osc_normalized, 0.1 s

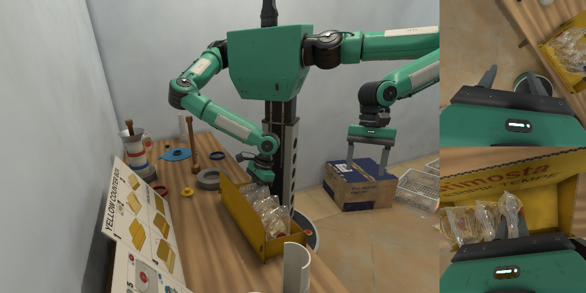R 472 112 91, 25 -19 -95, -59 -81 1, 19. L 415 440 257, 30 1 -95, 5 -100 0, 69. Base. Camera 1131 438 621, -75 -52 -40, -54 84 -8

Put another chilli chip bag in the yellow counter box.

[0.001, 0.000, -0.008, 0.006, -0.001, -0.002, 0.69, 0.000, 0.000, 0.000, 0.000, 0.000, 0.000, -0.25, 0.000, 0.000, 0.000]
